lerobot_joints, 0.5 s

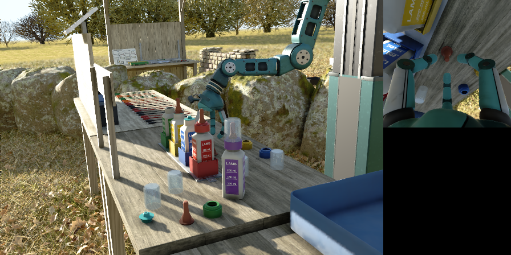R joints 12 9 83 10 -53 164, 495 -72 882, 0 -1 -100, -100 -2 0, 48, tips 0 -32 153, 28 16 153, -28 16 153. Torso joints 835. Base. Camera 1011 1094 1250, -34 -90 -26, -93 36 -5
{"j1.pos": 11.7, "j2.pos": 9.3, "j3.pos": 82.8, "j4.pos": 9.8, "j5.pos": -53.4, "j6.pos": 163.9, "grip.pos": 32, "thumb_x.pos": 0.0, "thumb_y.pos": -32.2, "thumb_z.pos": 152.7, "index_x.pos": 28.0, "index_y.pos": 16.2, "index_z.pos": 152.6, "middle_x.pos": -27.8, "middle_y.pos": 16.0, "middle_z.pos": 152.6, "t1.pos": 835.3, "forward.pos": 0.0, "left.pos": 0.0, "turn_left.pos": 0.0}

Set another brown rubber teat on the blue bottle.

{"j1.pos": 11.6, "j2.pos": 10.2, "j3.pos": 74.8, "j4.pos": 10.9, "j5.pos": -46.5, "j6.pos": 162.2, "grip.pos": 13, "thumb_x.pos": 0.0, "thumb_y.pos": -15.8, "thumb_z.pos": 152.8, "index_x.pos": 14.6, "index_y.pos": 8.8, "index_z.pos": 152.7, "middle_x.pos": -14.4, "middle_y.pos": 8.7, "middle_z.pos": 152.8, "t1.pos": 835.3, "forward.pos": 0.2, "left.pos": 0.0, "turn_left.pos": 0.0}
